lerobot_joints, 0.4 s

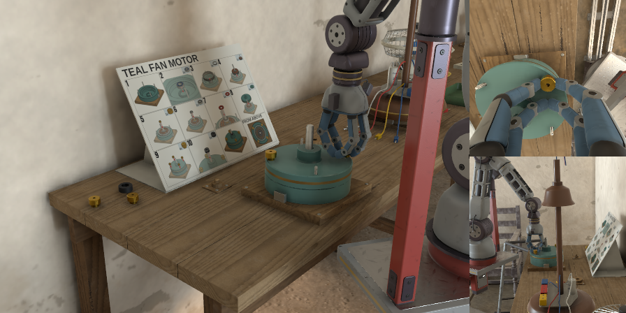R joints -20 5 138 0 36 169, 629 113 108, 0 0 -100, -86 -51 -1, 18, tips 18 -16 147, 18 17 147, -18 6 143, -18 -6 143. Torso joints 298. Base. Camera -348 608 530, 90 -23 -38, -26 -97 0
{"j1.pos": -19.6, "j2.pos": 5.1, "j3.pos": 138.2, "j4.pos": 0.0, "j5.pos": 36.3, "j6.pos": 169.0, "grip.pos": 14, "thumb_x.pos": 18.3, "thumb_y.pos": -16.2, "thumb_z.pos": 146.8, "index_x.pos": 18.4, "index_y.pos": 17.5, "index_z.pos": 146.7, "middle_x.pos": -18.4, "middle_y.pos": 5.7, "middle_z.pos": 143.4, "ring_x.pos": -18.4, "ring_y.pos": -5.7, "ring_z.pos": 143.1, "t1.pos": 297.9, "forward.pos": 0.0, "left.pos": 0.0, "turn_left.pos": 0.0}

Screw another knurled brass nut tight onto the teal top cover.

{"j1.pos": -19.2, "j2.pos": 4.6, "j3.pos": 138.9, "j4.pos": 0.2, "j5.pos": 36.2, "j6.pos": 155.6, "grip.pos": 16, "thumb_x.pos": 18.3, "thumb_y.pos": -17.2, "thumb_z.pos": 146.8, "index_x.pos": 18.4, "index_y.pos": 18.8, "index_z.pos": 146.6, "middle_x.pos": -18.4, "middle_y.pos": 6.7, "middle_z.pos": 143.4, "ring_x.pos": -18.4, "ring_y.pos": -7.6, "ring_z.pos": 143.6, "t1.pos": 297.9, "forward.pos": 0.0, "left.pos": 0.0, "turn_left.pos": 0.0}
